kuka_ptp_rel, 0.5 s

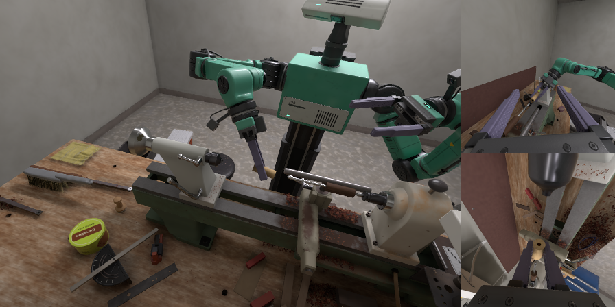R joints 101 60 -86 121 99 -58 -44, 505 -67 294, 35 56 -75, -86 -13 -50, 20. L joints 17 39 20 129 -79 69 -12, 391 105 446, 52 -85 -7, -84 -52 17, 80. Torso joints 822. Camera 882 -10 660, -72 -28 -64, -41 91 7

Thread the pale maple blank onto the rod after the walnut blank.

R: PTP_REL {A1 0.30, A2 -3.73, A3 -0.11, A4 1.37, A5 -3.58, A6 0.38, A7 6.61}
R: GRIP(10.5)
L: PTP_REL {A1 0.06, A2 0.04, A3 -0.08, A4 0.04, A5 -0.06, A6 -0.05, A7 0.08}
